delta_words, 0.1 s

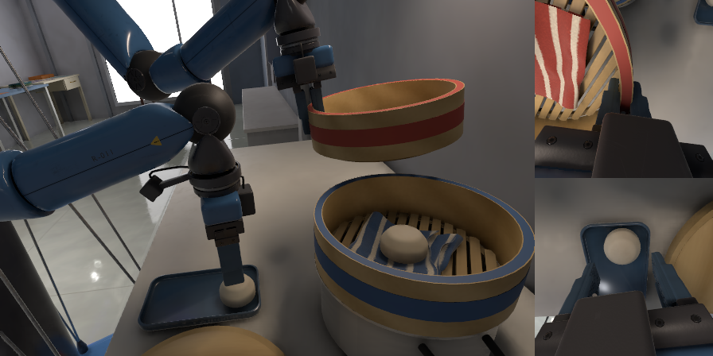R -84 306 378, 0 100 0, 22 0 -98, 68. L 67 152 535, 13 99 -5, -99 13 3, 14. Base. Camera 390, -4 42 91, 100 9 0

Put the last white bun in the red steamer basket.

R right 0 L left 6 up 2 near 52 cw 4 close 14 B500500500
